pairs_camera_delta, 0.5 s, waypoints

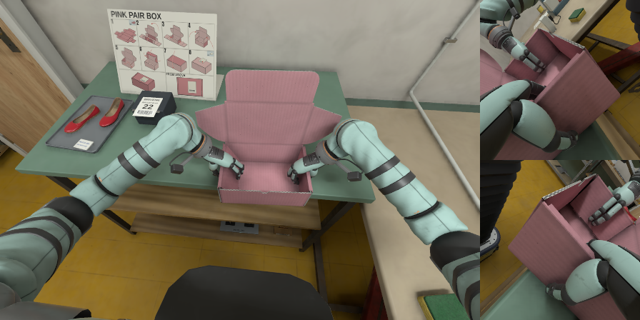R 182 62 619, 11 58 81, -99 3 11, 5, tips 13 31 104, 18 48 104, 4 49 104. L -44 45 616, 5 59 81, -100 -2 7, 44, tips 13 -20 104, 18 -77 106, 4 -78 105. Base. Head 6 50. Camera 1408, -1 -59 -81

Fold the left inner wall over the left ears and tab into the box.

R: position x=+1 y=+4 z=+4 rotation rx=-0.2 ry=+0.0 rz=+0.0 grip=-5 thumb thumb_x=+2 thumb_y=+11 thumb_z=-3 index index_x=-1 index_y=-5 index_z=-1 middle middle_x=+0 middle_y=-1 middle_z=-1 | L: position x=-2 y=-2 z=-1 rotation rx=-0.1 ry=+7.1 rz=-5.2 grip=-23 thumb thumb_x=+0 thumb_y=-6 thumb_z=-1 index index_x=+0 index_y=+8 index_z=+0 middle middle_x=+0 middle_y=+5 middle_z=+0 | base forward=+0 left=+0 turn_left=+0.0
